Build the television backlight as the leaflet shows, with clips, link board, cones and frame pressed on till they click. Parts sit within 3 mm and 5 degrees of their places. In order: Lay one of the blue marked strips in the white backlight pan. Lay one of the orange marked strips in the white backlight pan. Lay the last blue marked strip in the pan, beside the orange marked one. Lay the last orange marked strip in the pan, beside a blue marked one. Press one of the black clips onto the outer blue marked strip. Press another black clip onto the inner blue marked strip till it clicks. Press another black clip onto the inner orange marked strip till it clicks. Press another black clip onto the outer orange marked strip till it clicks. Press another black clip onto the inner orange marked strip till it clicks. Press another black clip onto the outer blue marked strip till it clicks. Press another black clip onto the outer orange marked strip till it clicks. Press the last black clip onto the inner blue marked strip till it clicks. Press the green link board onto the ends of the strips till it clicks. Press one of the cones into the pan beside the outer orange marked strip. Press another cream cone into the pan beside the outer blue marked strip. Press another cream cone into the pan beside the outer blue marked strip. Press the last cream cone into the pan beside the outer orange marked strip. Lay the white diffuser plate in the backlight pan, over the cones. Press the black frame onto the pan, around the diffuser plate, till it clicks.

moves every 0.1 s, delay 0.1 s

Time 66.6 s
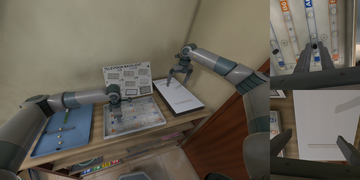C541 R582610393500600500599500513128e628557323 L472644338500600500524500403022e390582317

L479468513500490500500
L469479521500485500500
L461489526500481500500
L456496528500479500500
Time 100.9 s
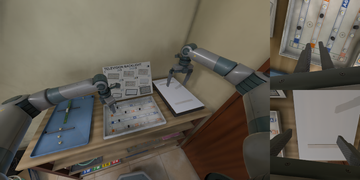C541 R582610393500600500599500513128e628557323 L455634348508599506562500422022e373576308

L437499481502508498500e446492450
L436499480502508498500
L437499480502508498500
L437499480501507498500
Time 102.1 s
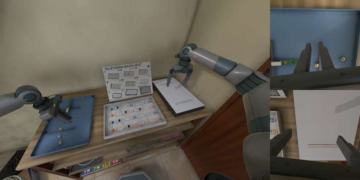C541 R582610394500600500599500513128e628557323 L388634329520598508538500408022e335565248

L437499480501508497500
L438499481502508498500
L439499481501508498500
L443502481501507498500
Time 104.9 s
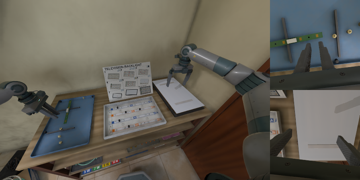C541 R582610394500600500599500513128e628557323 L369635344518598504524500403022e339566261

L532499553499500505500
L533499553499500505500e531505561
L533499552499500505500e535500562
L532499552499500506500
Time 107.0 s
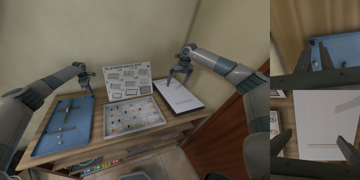C541 R582610393500600500599500513128e628557322 L402640398500600500524500403022e382569315

L499499499
hold
hold
L498505499500500500478
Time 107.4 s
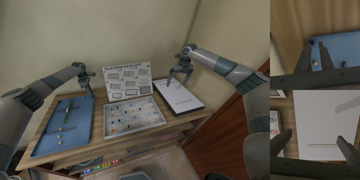C541 R582610393500600500599500513128e628557322 L402640398500600500524500403022e381569315

L497510500
L497510500
L498505500
L499503499
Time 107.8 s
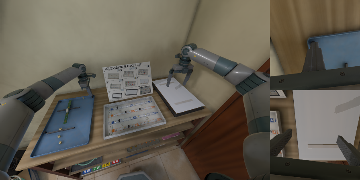C541 R582610393500600500599500513128e628557322 L401643399500600500524500403000e382571315

L500504498
L500505498
L500505499
L500505499
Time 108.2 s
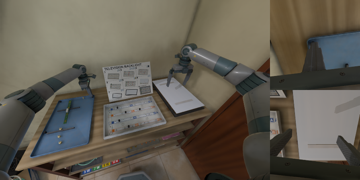C541 R582610393500600500599500513128e628557323 L401645399500600500524500403000e382572315

L500505499
hold
L499501498
L498501496
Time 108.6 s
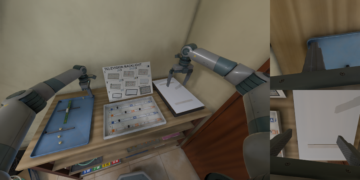C541 R582610393500600500599500513128e628557323 L401646399500600500524500403000e383573315

L497501494
L496501492
L496501491
L496501491
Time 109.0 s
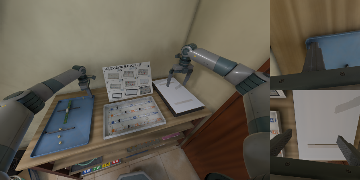C541 R582610393500600500599500513128e628557323 L400646397500600500524500403000e380573314

L496501492
L497501494
L498500496
L498494497e501494502
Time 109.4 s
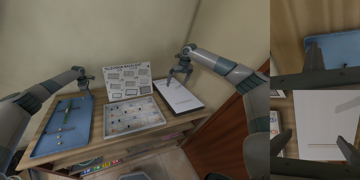C541 R582610393500600500599500513128e628557323 L399646396500600500524500403000e379573312

L499488498
L499482499
L500481498
L500486498
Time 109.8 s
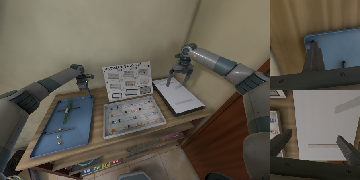C541 R582610393500600500599500513128e628556323 L399642395500600500524500403000e378570312

hold
hold
hold
L500499499500500500523
hold
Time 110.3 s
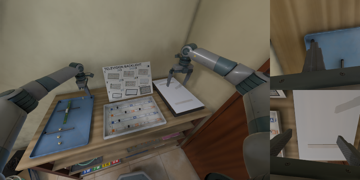C541 R582610393500600500599500513128e628556323 L399640395500600500524500403000e377569312

hold
hold
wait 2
L501504501500500500496
L502509504
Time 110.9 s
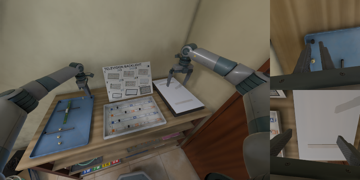C541 R582610393500600500599500513128e628556323 L399640396500600500524500403019e378569312

L502513504
L501515502
L501515500
L500515498
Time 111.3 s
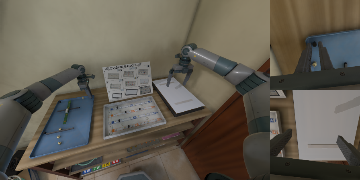C541 R582610393500600500599500513128e628557322 L400645397500600500524500403019e380572314

L500510498
hold
hold
hold
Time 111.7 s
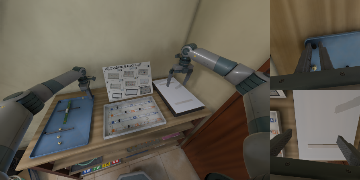C541 R582610393500600500599500513128e628556322 L400648397500600500524500403019e381573313

L499499499501500500481
hold
hold
L500499499500500500500
hold
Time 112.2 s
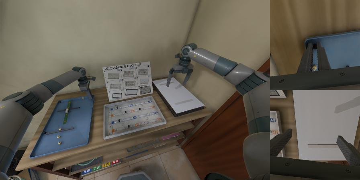C541 R582610393500600500599500513128e628556323 L400648397500600500524500403011e380573313

hold
hold
L500484498
L502469496
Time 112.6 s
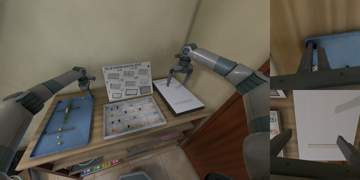C541 R582610393500600500599500513128e628557323 L400648397500600500524500403011e380573313

L512460487
L524464475
L537476465e486491492
L546487462e491498494
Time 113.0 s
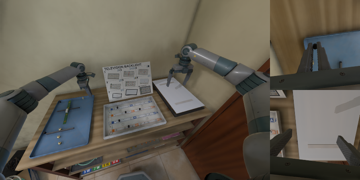C541 R582610393500600500599500513128e628556322 L403637393499600501524501403011e376569311

L555496467e502503501
L561500476e515508510
L566501486e527506519
L567500494
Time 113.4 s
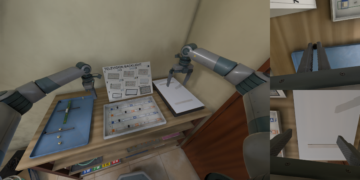C541 R582610393500600500599500513128e628556323 L424634382500600501524501403011e377569312

L567499498
L567499499
L567499499
L567499499
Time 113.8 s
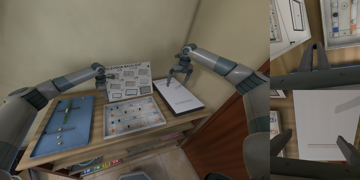C541 R582610393500600500599500513128e628557323 L448635381500600500524500403011e391571320

L566499500e549500522
L566499500
L566499500
L566499499
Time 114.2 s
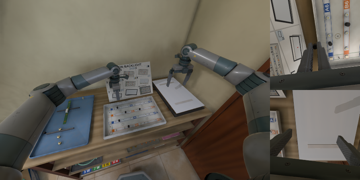C541 R582610393500600500599500513128e628557322 L471634381500600500524500403011e408571327

L566500499
L566499499
L566499500
L565499500e564496506
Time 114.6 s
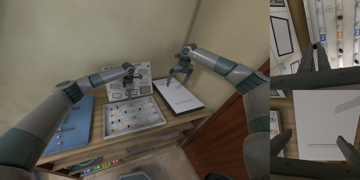C541 R582610393500600500599500513128e628556323 L495634381500600500524500403011e429571331

L561502500e562495503
L555507499
L539515499
L523520499
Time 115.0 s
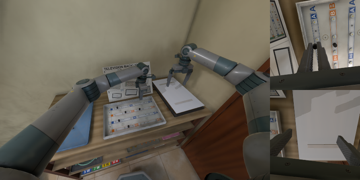C541 R582610393500600500599500513128e627556323 L514636381499600500524500403011e444570332

L509516499
hold
hold
hold
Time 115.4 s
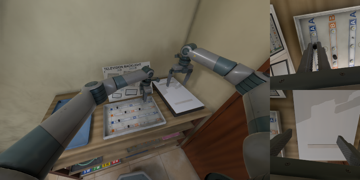C541 R582610393500600500599500513128e628556323 L520641381500600500524500403011e451573331

L499499499
L499500499
L499505499
L499511499
L499514499
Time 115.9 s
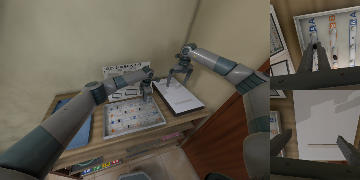C541 R582610393500600500599500513128e627556323 L520642381500600500524500403011e451574331

L499515499
L499513499
L499512498
L499511499
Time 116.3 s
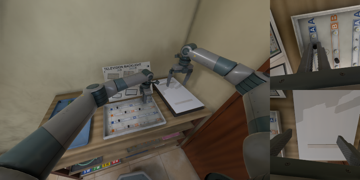C541 R582610393500600500599500513128e627556323 L520647381500600500524500403011e452576330

L499515499
L499515499
hold
L499510499
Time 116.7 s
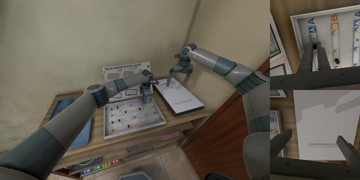C541 R582610394500600500599500513128e628557324 L520648383500600501524501403011e453577331

L499506499
L499502499
L499498498
L499497498
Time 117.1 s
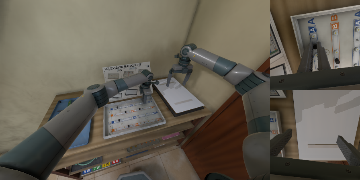C541 R582610394500600500599500513128e627557323 L520647382500600500524500403011e452576330

hold
hold
L500497499500500500510
hold
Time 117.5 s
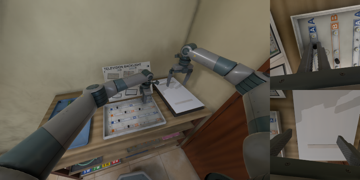C541 R582610393500600500599500513128e627556322 L520647381500600500524500403011e451576330

hold
hold
L498497498
L498484498
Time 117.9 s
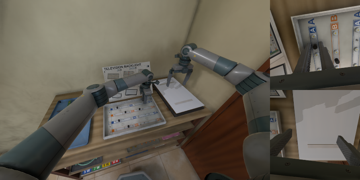C541 R582610393500600500599500513128e627556323 L520647381500600500524500403021e452576330

L495469497
L480464492e476482506
L462468485
L447481479
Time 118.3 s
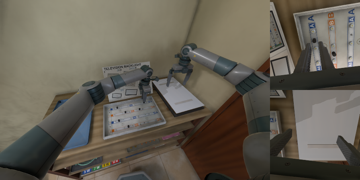C541 R582610393500600500599500513128e627556323 L514636379500600501524501403021e443571332

L439490476
L436497474
L436499474
L436500474e436504485
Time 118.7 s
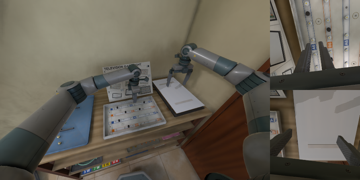C541 R582610393500600500599500513128e628556323 L496634372500600501524501403021e425572331

L435500474e438502482
L435500474e438501478
L435500473
L435500473
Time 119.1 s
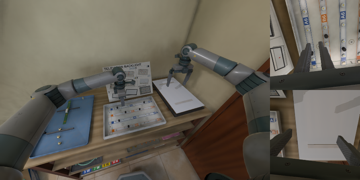C541 R582610393500600500599500513128e628557323 L471634363500600501524501403021e396573322

L435500474
L436500475
L436499475
L436499474
